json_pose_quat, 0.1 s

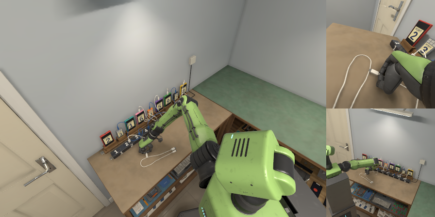R 296 -516 -5, 1 23 -97, 100 -1 0, 0, tips 18 37 105, 19 53 107, 6 43 73, -10 40 65. Base. Camera 276 95 1041, -12 -69 -72, -98 20 -3
{"arm": {"position": [0.296, -0.516, -0.005], "rotation": [0.080, -0.707, -0.698, -0.083], "gripper": 0.000, "thumb": [0.018, 0.037, 0.105], "index": [0.019, 0.053, 0.107], "middle": [0.006, 0.043, 0.073], "ring": [-0.010, 0.040, 0.065]}, "base": [0.000, 0.000, 0.000]}

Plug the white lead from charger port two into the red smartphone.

{"arm": {"position": [0.295, -0.516, -0.006], "rotation": [0.086, -0.705, -0.699, -0.087], "thumb": [0.018, 0.040, 0.104], "index": [0.019, 0.049, 0.106], "middle": [0.006, 0.043, 0.071], "ring": [-0.010, 0.041, 0.063]}}
